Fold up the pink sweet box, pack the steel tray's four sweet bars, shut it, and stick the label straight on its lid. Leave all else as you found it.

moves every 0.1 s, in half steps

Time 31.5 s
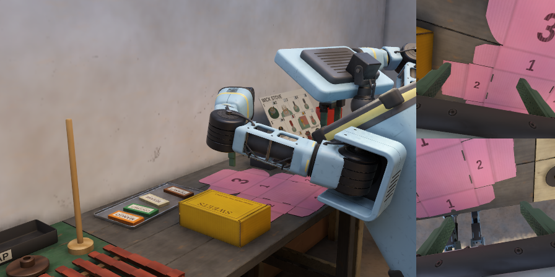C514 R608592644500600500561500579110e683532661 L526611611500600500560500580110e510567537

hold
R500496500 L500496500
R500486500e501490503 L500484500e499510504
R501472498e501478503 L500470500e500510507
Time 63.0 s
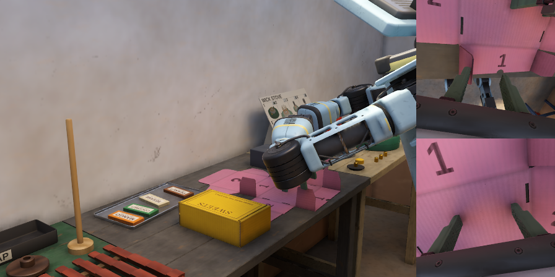C514 R572645635499600501560500580082e639569666 L578623592521594526567467567057e544580504

L481482475488578535540
L482496476488588540536
L478498478488588540500
L479500481488588540500
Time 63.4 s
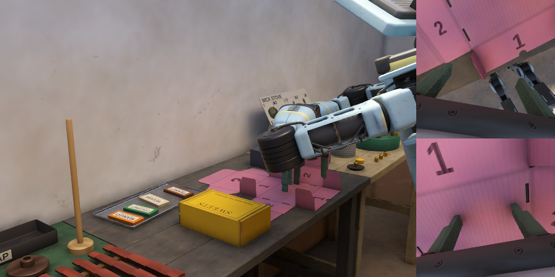C514 R572645635499600500560500580082e639569666 L575620586503599510599495515108e541573511

L480502487490590539500e492466526
L484516499494594530500e494474513
L487534508498590518500e497490501
L493554510498558506500
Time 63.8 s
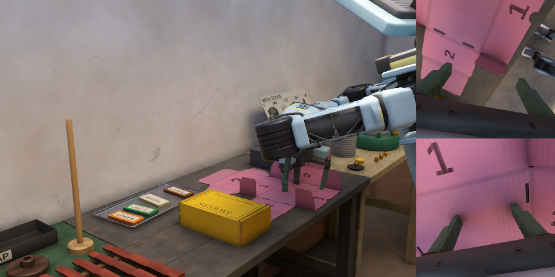C514 R572645635499600501560500580082e639569666 L572623585486599510585517449108e539568514

L496564507499524502500
L498544503
L499516502500502500500
L498502503
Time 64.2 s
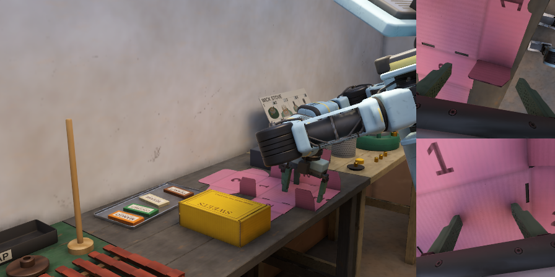C514 R572645635499600500560500580082e639569666 L572632586486598511578517440108e540571513

hold
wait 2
L496504502
L493504503
hold
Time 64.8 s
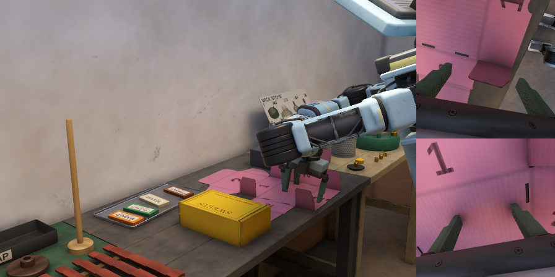C514 R572645635499600500560500580082e639569666 L572632586486598511578517440108e541571513

hold
hold
L486502510500498500500
L474500517
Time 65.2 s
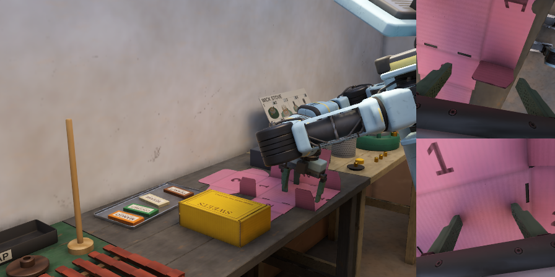C514 R572645635499600501560500580082e639569666 L570632587486598511579518441108e540571514

L473492518
L479482517
L471474522
L464472529
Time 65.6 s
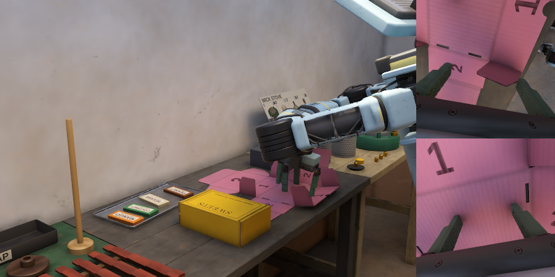C514 R572645635499600501561500579082e639569666 L566627590487599510579516440109e540569515

L452474540
L443482546
L436496549
L436512549e502494523
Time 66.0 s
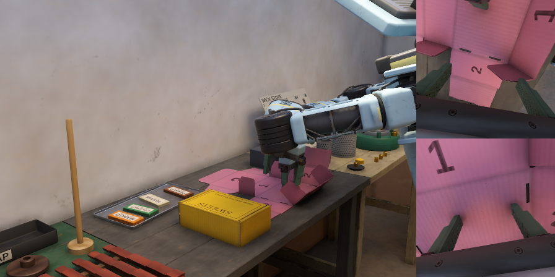C514 R572645635499600501561500579082e639569666 L556622599488599509579515440108e539565519

L443526541e504500522
L454532532
L472532520
L483524511501500503500
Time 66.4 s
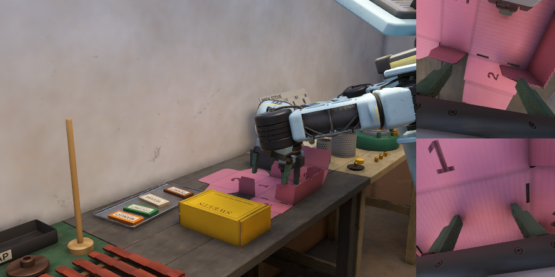C514 R572645635499600501561500579082e639569666 L548624605488599510579515440107e540564524

L476498515493500493500
L459474525485500483500
L452476533486500481500
L458502530485500483500
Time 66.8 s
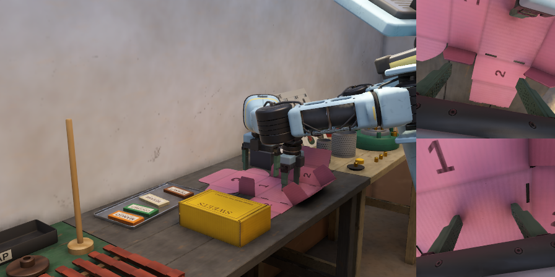C514 R572645635499600501561500579082e639569666 L540620609501600499580499440108e542562531

L462516528485500483500
L462518528486500481500
L467530524488500485500
L477556516493500493500
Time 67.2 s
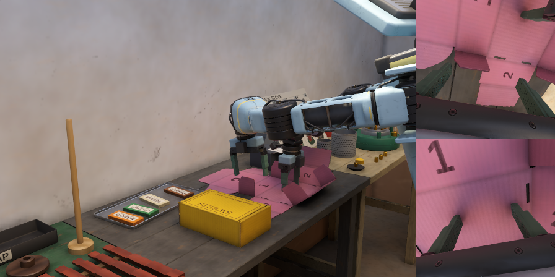C514 R572645635499600501561500579082e639569666 L534625614514599490578483440108e548563545

L487564508
L493540503
L494514501
hold
hold
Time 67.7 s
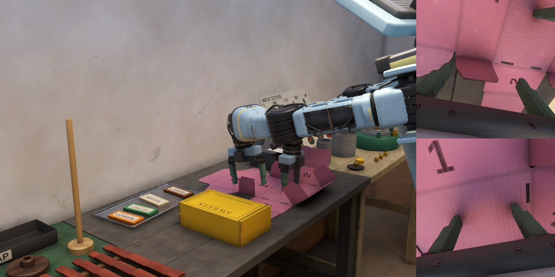C514 R572645635499600501561500579082e639569666 L533632615514599490579483440108e551567549

hold
L507502497500502500500
L516500494500504500500
L516492491
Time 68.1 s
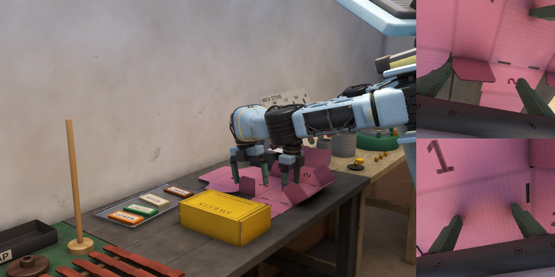C514 R572645635499600501561500579082e639569666 L535632614513599490578484439108e550567547

L517484489499502497500
L520478485e482488476
L529478478e481486471
L536480471
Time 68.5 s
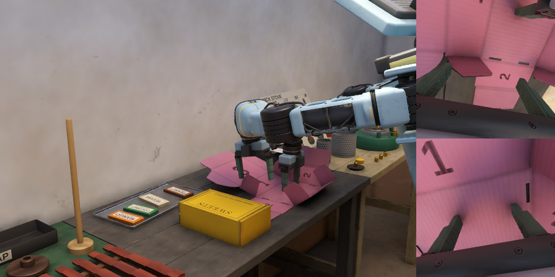C514 R572645635499600500560500580082e639569666 L539626611512599491578485439109e546564541

R504532501 L542484466
L547492462494500494500
L548500460492500490500
L546508463489500488500
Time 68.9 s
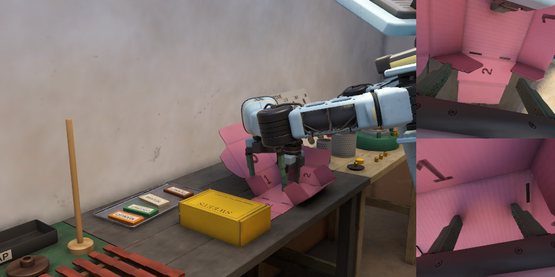C514 R572645635499600501560500580082e639569666 L548622604513599490578484439108e543564533

L544516462487500487500
L549526459487502487500
L551532457
L533534472498500499500
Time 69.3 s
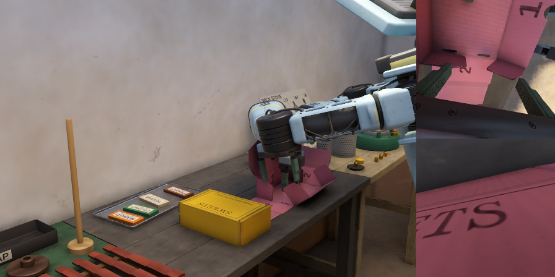C514 R572645635499600501560500580082e639569666 L557624597516598488577480439109e542567528

L509528489507500507500e496506478
L504528493506500506500
L502524497502500504500
L493524503498500499500
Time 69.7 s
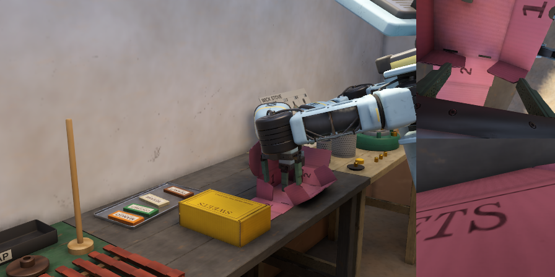C514 R572645635499600501560500580082e639569666 L558625596510599493578488438108e541566524

L482522512495500497486
L477522516
L477524516498500499483
L477526516504500505500
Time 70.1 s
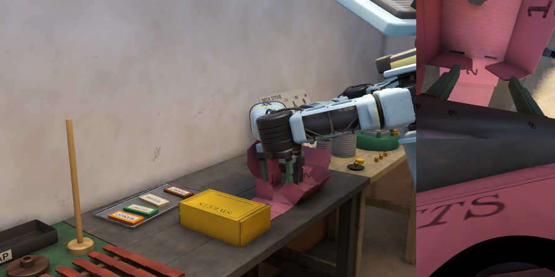C514 R572645635499600501560500580082e639569666 L554625599512599492577486438081e541566527

R504526501499500497460 L478528514508500510489
R506502502499500497460 L477532516512500515500
R508470503499502497460 L481532514514500519485
R503424507500502500460 L487534508508500513500
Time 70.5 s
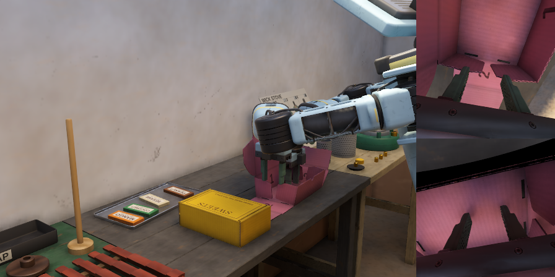C514 R573640635500600501561500579042e640568667 L551626602499600502578502438053e541566525

R503392509500502500460e509438526 L494530501502500504476
R517396518497502501465e521438533 L498530503
R528408533495502504500 L498526506
R546432553490502508500
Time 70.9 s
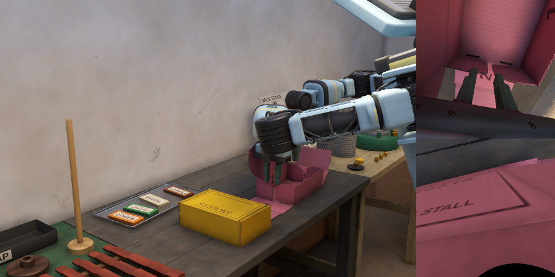C514 R578618640497600498562504578000e646556675 L550628603498600503579503438029e541567525

R561456570484500509500
R567470579483500511500
R567472579482500512500e617492547
R567478579479498513500e623494536
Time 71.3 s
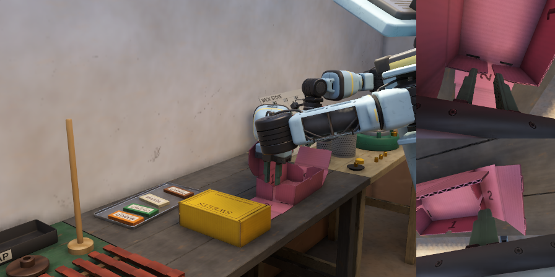C514 R593610657487598485561519577000e669554687 L550628603498600502579503438029e541567525

R566492578477498516500e623504525
R556522571471500522500
R541554557463500526500
R515580527462500528500
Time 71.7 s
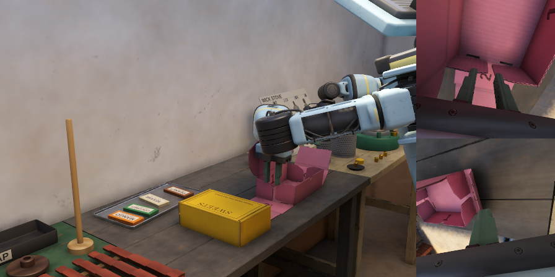C514 R604616671471588464555547569000e694558691 L550628603498600502579503438029e541567525

R493590500465500527500
R486560493479500517500
R492522497
hold
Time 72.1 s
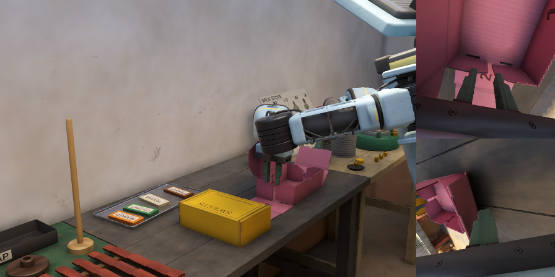C514 R602626670462580453549560563000e698566689 L550628603498600503579503438029e541567525

hold
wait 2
R496504502
hold
R496504502
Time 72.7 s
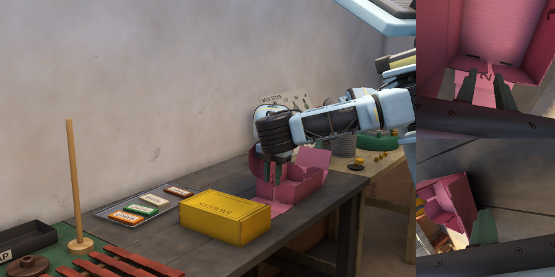C514 R602627670462580453549560563000e698566689 L550628603498600503579503438029e541567525

hold
hold
R467516473483498522524 L497518505497500498497
R441526448472496542540 L494516506
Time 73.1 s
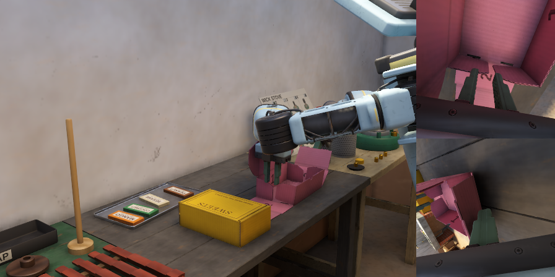C514 R598629666455572447542570558005e697568688 L550628603498600502579503438025e541567526

R441514455492498538540e489536491 L497516505
R449488475518500527540e492498502
R450482481529502524528e489490502
R446490476529504524512e483496501 L498518499
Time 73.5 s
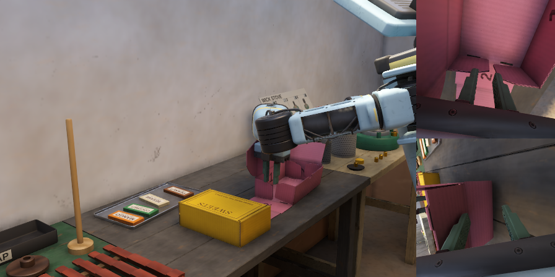C514 R587627660440566455526569567053e695572687 L549627604498600502579503439025e541567526

R447500472530506516500e467490502 L500518500498502499500
R450508467532508507495e453482505
R457510467532510500500
R471518476533514491500
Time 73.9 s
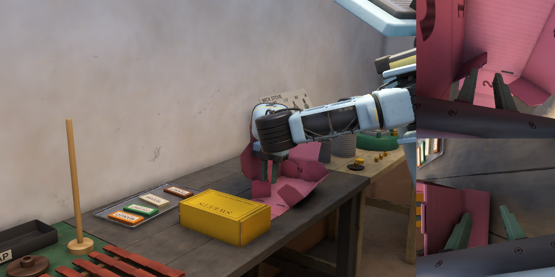C514 R579627655435571473527555579047e688569688 L548627604496600502579505439027e541566526

R475520481534520485500
R475528481539526478500
R476536482550534468500
R489532498554538466495
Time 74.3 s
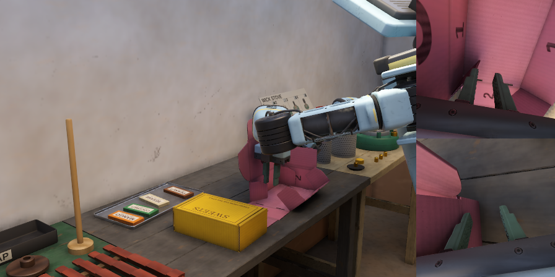C514 R575633651446584507548524585047e675572685 L549629604498600502578503438026e541567526

R502534501546534468500e400510462
R507536504534524475493e426508467
R506538506519512486500e462512477
R506538506506506494490
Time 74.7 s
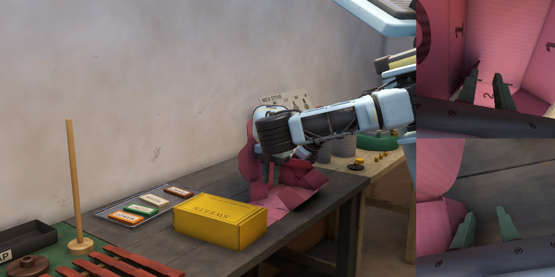C514 R576639652460586530561501579029e660574679 L549629604498600502578503438026e541567526

R508528510
R510518514504502498487
R512512515
R510506514504500498494
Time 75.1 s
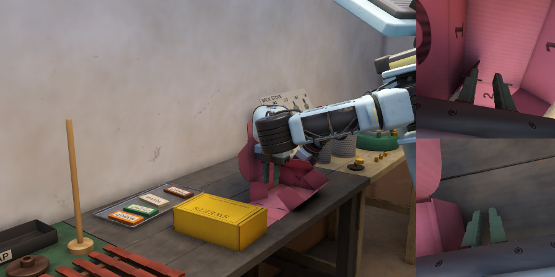C514 R578640654460587530561501579006e662575679 L550629604498600502578503438026e542567526

R508500510
R502498504
R500498500
hold
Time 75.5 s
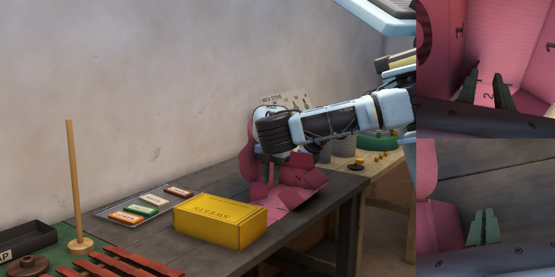C514 R578640654460587531561500579004e662575679 L550629604498600502578503438026e541567526

hold
hold
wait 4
R519498515474486502495
R538492530446472505500 L501508498498500499506
